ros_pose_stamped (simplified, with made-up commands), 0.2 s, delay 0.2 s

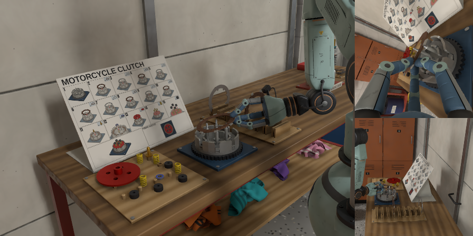R 391 -38 954, 71 68 -20, -15 -13 -98, 0, tips 0 -9 146, 6 5 145, -5 5 146. Base. Camera -214 694 1334, 72 -59 -37, -65 -75 -6
pose: {position: {x: 0.3909, y: -0.0376, z: 0.9544}, orientation: {x: -0.710, y: 0.307, z: -0.249, w: 0.583}}
gripper: {position: 0.0000}
thumb: {thumb_x: 0.0000, thumb_y: -0.0088, thumb_z: 0.1464}
index: {index_x: 0.0061, index_y: 0.0048, index_z: 0.1452}
middle: {middle_x: -0.0050, middle_y: 0.0049, middle_z: 0.1456}
base: {forward: 0.0000, left: 0.0000, turn_left: 0.000}

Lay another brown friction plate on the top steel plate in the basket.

pose: {position: {x: 0.3899, y: -0.0380, z: 0.9249}, orientation: {x: -0.711, y: 0.307, z: -0.249, w: 0.582}}
gripper: {position: 0.0043}
thumb: {thumb_x: 0.0000, thumb_y: 0.0066, thumb_z: 0.1379}
index: {index_x: -0.0093, index_y: -0.0058, index_z: 0.1344}
middle: {middle_x: 0.0111, middle_y: -0.0069, middle_z: 0.1330}
